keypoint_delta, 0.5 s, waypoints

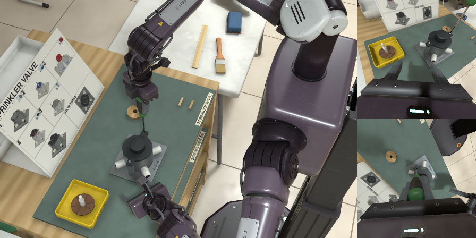R -98 1184 895, -2 100 -3, 66 -1 -75, 29. L -108 1303 662, -44 65 62, 82 0 58, 76. Base. Camera 1434, 1 81 58, 100 -1 0

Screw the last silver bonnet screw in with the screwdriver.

R500503500523499484476499521 L500501500499498501500498500 B500500500
